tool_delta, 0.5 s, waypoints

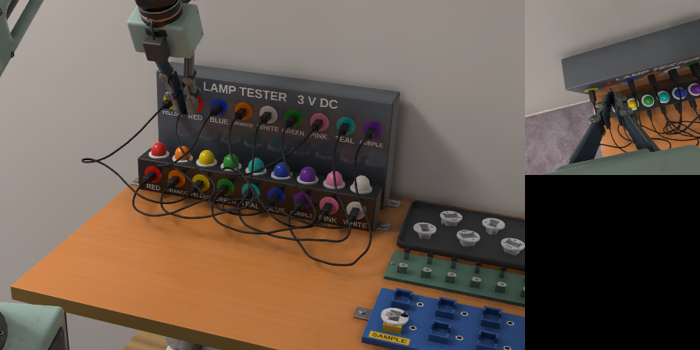R -118 453 1257, 14 90 40, 95 0 -32, 11. Camera 610, 1 42 91, 100 -2 0

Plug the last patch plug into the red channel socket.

R508503505500500500490
